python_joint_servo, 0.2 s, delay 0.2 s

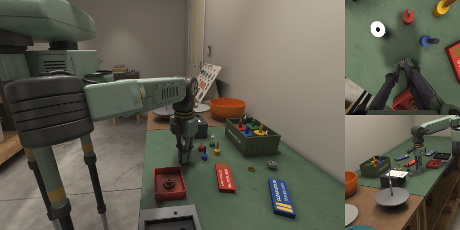R joints 87 103 -83 140 -76 84 8, 520 -77 29, 0 0 -100, 71 -70 0, 13. Torso joints 615. Base. Camera 431 -610 382, 9 93 -35, 99 -10 -2
arm.servo_j([1.516, 1.806, -1.441, 2.451, -1.320, 1.471, 0.147])
arm.gripper.move(0.013)
torso.move(0.615)
base.move(0.000, 0.000, 0.000)

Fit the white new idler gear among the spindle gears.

arm.servo_j([1.440, 1.870, -1.318, 2.325, -1.183, 1.543, 0.110])
arm.gripper.move(0.000)
